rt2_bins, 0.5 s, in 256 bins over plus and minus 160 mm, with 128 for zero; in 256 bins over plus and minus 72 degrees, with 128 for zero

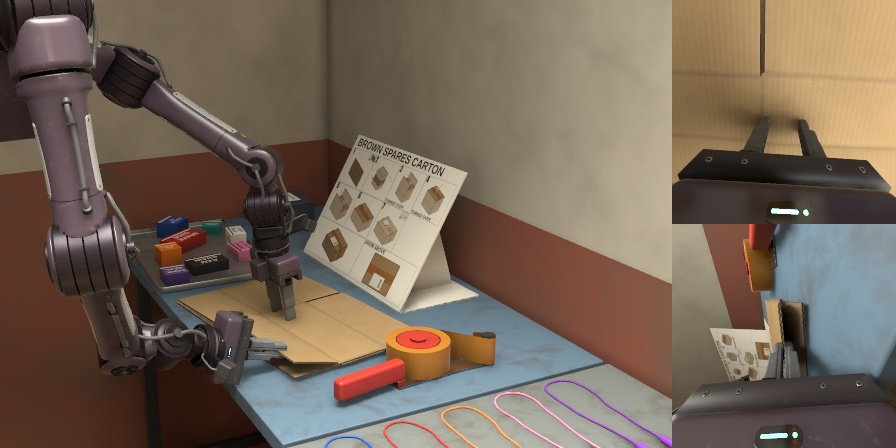R 439 -100 855, 95 3 -30, -30 -1 -95, 3. L 540 71 847, 14 1 -99, 3 -100 0, 41. Base. Camera -203 -1346 1511, 50 82 -30, 85 -52 -1

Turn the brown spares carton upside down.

0 131 128 147 128 131 128 254 128 128 199 128 128 127 161 128 128 128
